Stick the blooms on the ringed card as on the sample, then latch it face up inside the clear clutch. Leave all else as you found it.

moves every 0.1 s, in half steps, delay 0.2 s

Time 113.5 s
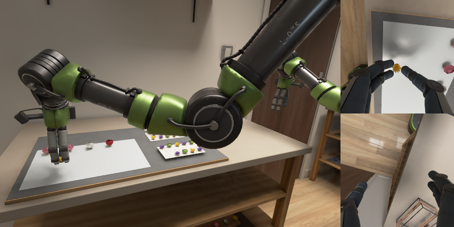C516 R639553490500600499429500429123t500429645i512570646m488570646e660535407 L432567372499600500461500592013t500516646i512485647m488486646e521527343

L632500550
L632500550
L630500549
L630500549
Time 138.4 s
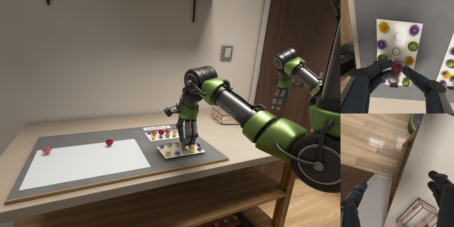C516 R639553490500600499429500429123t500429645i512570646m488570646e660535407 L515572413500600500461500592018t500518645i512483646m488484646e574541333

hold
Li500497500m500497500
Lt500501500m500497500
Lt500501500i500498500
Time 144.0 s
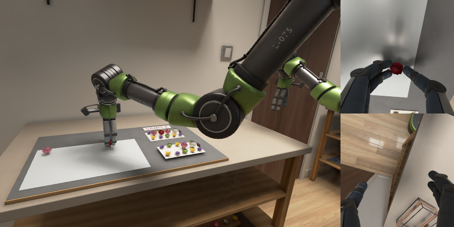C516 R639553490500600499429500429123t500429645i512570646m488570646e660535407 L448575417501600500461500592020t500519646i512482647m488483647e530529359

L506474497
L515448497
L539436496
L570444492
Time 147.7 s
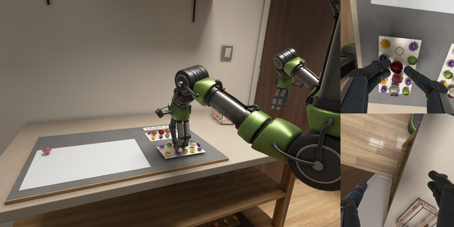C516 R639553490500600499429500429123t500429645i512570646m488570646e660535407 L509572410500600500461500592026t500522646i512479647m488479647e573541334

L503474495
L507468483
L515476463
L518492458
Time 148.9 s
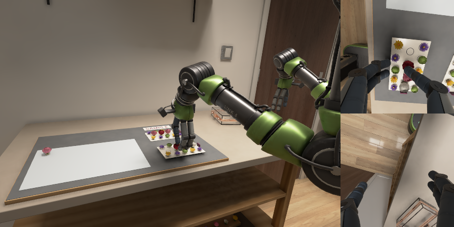C516 R639553490500600499429500429123t500429645i512570646m488570646e659535407 L511569404500600500461500592027t500522645i512479647m488478647e577541331

L437478498500492500500
L400490496500486500500
L378498496500482500500
L370500496500482500500
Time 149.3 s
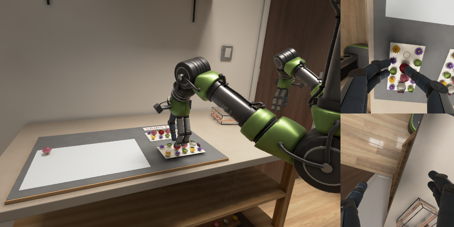C516 R639553490500600499429500429123t500429645i512570646m488570646e659535407 L506566403500600500458500591027t500523646i512479647m488478647e575541333

L369500496500482500500
L369500496499482502500
L370500496501480503500
L370500496501480503500
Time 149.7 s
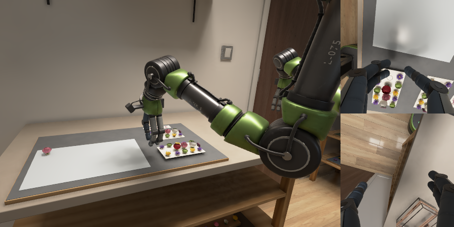C516 R639553490500600499429500429123t500429645i512570646m488570646e660535407 L484566403501600500449501586027t500523646i512479647m488478647e562541343

L370500496501480503500
L370500496499482502500
L371500495499482502500
L370500496499482502500
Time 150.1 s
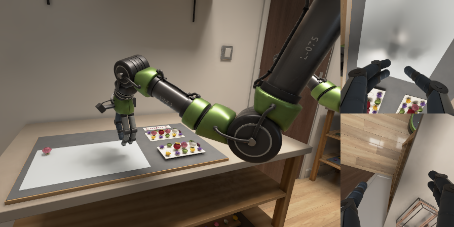C516 R639553490500600499429500429123t500429645i512570646m488570646e660535407 L461566403501600500439500580027t500523646i512479647m488478647e547537350

L371500495501482503500
L370498496501482503500
L373498496501482503500
L372498497501480503500
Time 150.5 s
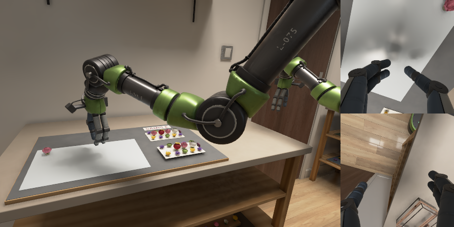C516 R639553490500600499429500429123t500429645i512570646m488570646e660535407 L439567403501600500431501573027t500523646i512479647m488478647e530530355

L372500497501480503500
L383498499501482503500
L402498497499486502500
L433496498499490502500
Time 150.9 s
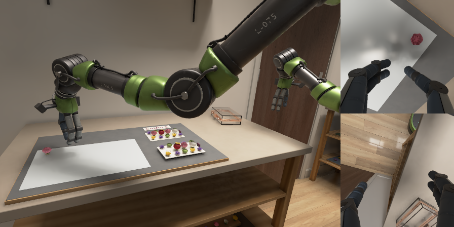C516 R639553490500600499429500429123t500429645i512570646m488570646e660535407 L417567403501600500424501565027t500523646i512479647m488478647e513518359

L467496498
L489496499
hold
hold
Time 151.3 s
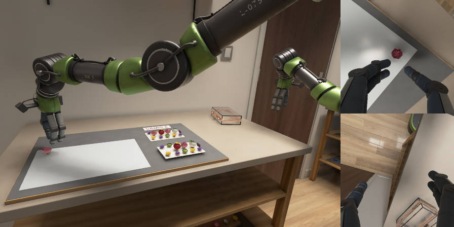C516 R639553490500600499429500429123t500429645i512570646m488570646e660535407 L406568403501600500420501560027t500523646i512479647m488478647e501505362

hold
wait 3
L505496498
hold
hold
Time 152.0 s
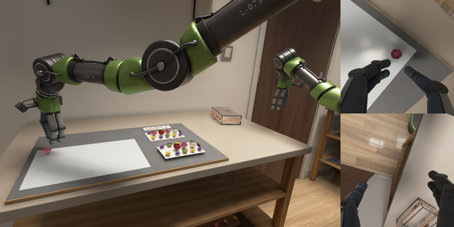C516 R639553490500600499429500429123t500429645i512570646m488570646e660535407 L405567403500600500420500560027t500523646i512479647m488478647e501505362

hold
L492504480502500501500
L482514466
L482530466
L491540479
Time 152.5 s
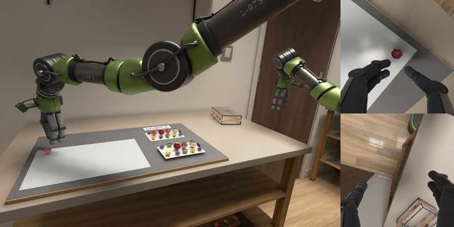C516 R639553490500600499429500429123t500429645i512570646m488570646e660535407 L405568402500600500420500560027t500523646i512479647m488478647e501505362

L500534491
hold
hold
hold
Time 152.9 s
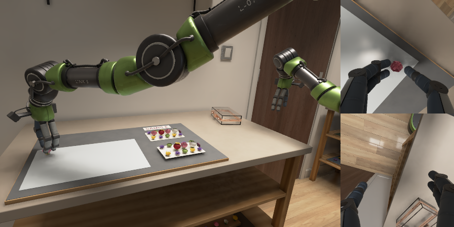C516 R639553489500600500429500429123t500429645i512570646m488570646e660535407 L403574398500600500420500560027t500523646i512479647m488478647e498502361

hold
Lt500495500i500505500m500505500
Li500506500
L503498499t500495500i500506500m500505500
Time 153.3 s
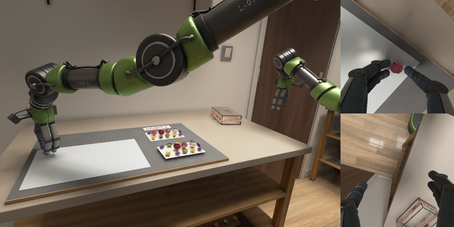C516 R639553490500600499429500429123t500429645i512570646m488570646e660535407 L403574398500600500420500560027t500523646i512479647m488478647e498502360

Lt500499500i500506500m500505500
Li500501499m500505500
Lt500496499i500504498m500502499
Lt500495498i500504498
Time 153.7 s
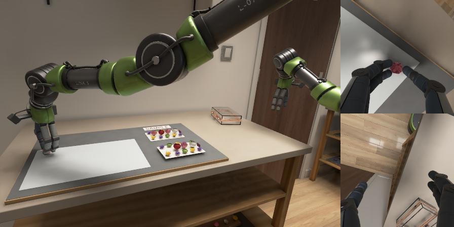C516 R639553490500600499429500429123t500429645i512570646m488570646e660535407 L403574398500600500420500560019t500519646i512483648m488483647e498502361

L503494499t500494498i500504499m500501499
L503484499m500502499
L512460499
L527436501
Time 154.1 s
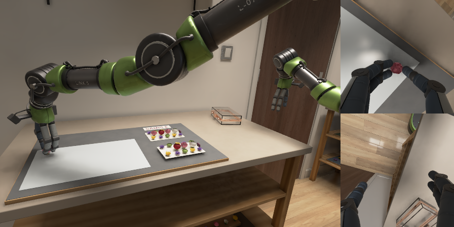C516 R639553490500600499429500429123t500429645i512570646m488570646e660535407 L403574398500600500420500560018t500518645i512483647m488483647e498502361

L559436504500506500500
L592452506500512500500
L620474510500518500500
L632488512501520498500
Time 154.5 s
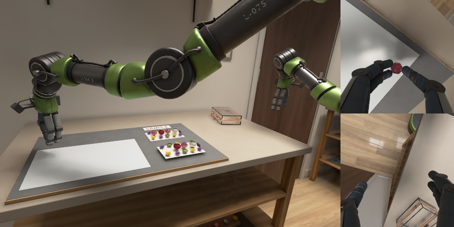C516 R639553490500600499429500429123t500429645i512570646m488570646e660535407 L408566399499600501421499561017t500518645i512483647m488483646e503508360

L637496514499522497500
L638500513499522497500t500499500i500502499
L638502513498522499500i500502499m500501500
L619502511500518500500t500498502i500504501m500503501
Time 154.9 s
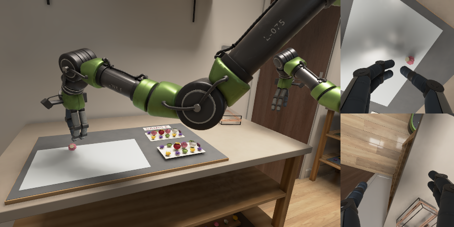C516 R639553490500600499429500429123t500429645i512570646m488570646e660535407 L429563400500600501429499570011t500514644i512486646m488485646e519523357

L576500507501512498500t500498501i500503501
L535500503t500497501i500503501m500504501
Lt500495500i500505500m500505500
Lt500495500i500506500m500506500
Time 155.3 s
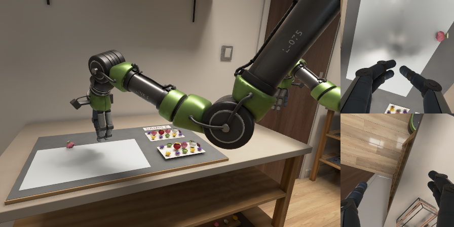C516 R639553490500600499429500429123t500429645i512570646m488570646e660535407 L447564402499600501436499576007t500513646i512489647m488487647e534532354

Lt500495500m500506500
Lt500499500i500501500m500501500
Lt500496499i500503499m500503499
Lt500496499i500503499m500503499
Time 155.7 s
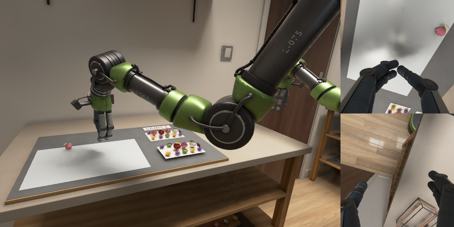C516 R639553490500600499429500429123t500429645i512570646m488570646e660535407 L447564402500600501436500577000t500508646i512495647m488493647e534532354

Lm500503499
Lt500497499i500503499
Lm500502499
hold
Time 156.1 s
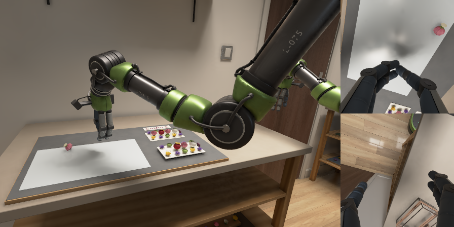C516 R639553490500600499429500429123t500429645i512570646m488570646e660535407 L447564402500600501436500577000t500505645i512496647m488495646e534532354

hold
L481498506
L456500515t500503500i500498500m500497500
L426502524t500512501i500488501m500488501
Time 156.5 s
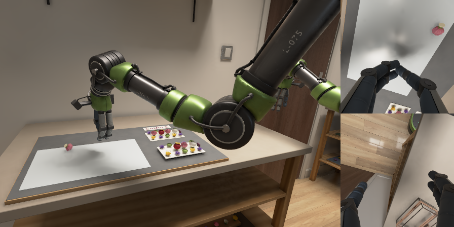C516 R639553490500600499429500429123t500429645i512570646m488570646e660535407 L447564402500600501436500577000t500505645i512496647m488495646e534532354

L408504528t500519501i500484500m500483501
L400504530499500502500t500517500i500482500m500483500
L402504531m500489500
L418502526
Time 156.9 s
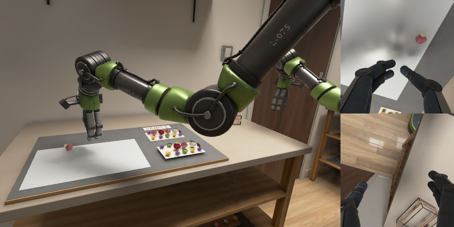C516 R639553490500600499429500429123t500429645i512570646m488570646e660535407 L434565406501600500436500577016t500518646i512485647m488484647e525527357

L437500521t500502500
L462498511
hold
hold
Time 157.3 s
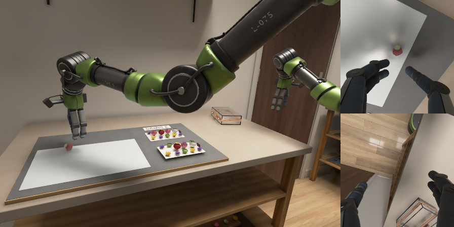C516 R639553490500600499429500429123t500429645i512570646m488570646e660535407 L421566411501600500436501577032t500525645i512476647m488476647e512516362

hold
hold
L500504491494486508500
L499510486488474514500
L498516483482464520500
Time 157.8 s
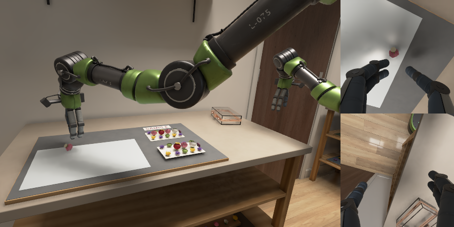C516 R639553490500600499429500429123t500429645i512570646m488570646e660535407 L419566411500600500436500577032t500525646i512476647m488476647e510514363

L498518483481462519500
L497522485485472515500
L496528486491484509500
L497534489
